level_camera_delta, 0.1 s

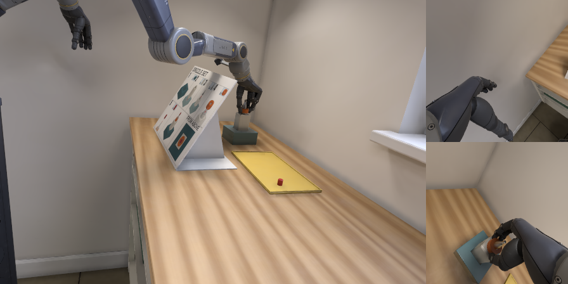R 147 215 1143, 0 100 0, 73 0 69, 28, tips 14 25 124, 25 68 125, 6 67 125, -10 43 56, -22 42 51. L -463 53 1115, 0 100 0, -1 0 -100, 96, tips 15 12 123, 21 -106 124, 4 -106 125, -13 -107 122, -28 -104 102. Base. Camera 1184, 4 30 95, 99 -12 0

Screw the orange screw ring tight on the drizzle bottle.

R499501501500521500485t503519495i498489497m500492497r500500500l500500500 L500500500 B500500500
